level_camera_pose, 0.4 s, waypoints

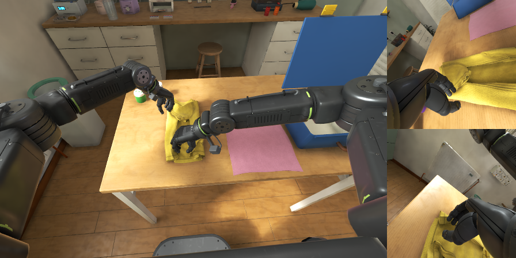R -35 483 287, -8 100 -1, -99 -7 12, 19, tips 13 23 104, 18 55 105, 3 56 105, -11 56 102, -23 58 91. L -114 475 471, -10 98 -14, -73 -17 -66, 19, tips 12 -24 104, 18 -55 105, 3 -55 105, -11 -56 102, -24 -57 92. Base. Camera 541, 0 79 62, 100 0 0
R491621322492600499401493512019t500500500i500500500m500500500r500500500l500500500 L471619368490598486427483434019t500500500i500500500m500500500r500500500l500500500 B500500500

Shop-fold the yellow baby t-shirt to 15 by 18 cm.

R494618321492600499406492533024t500498500i500502500m500501500r500502500 L469615364497599490431491428022t500502500i500498500m500499500r500498500l500498500
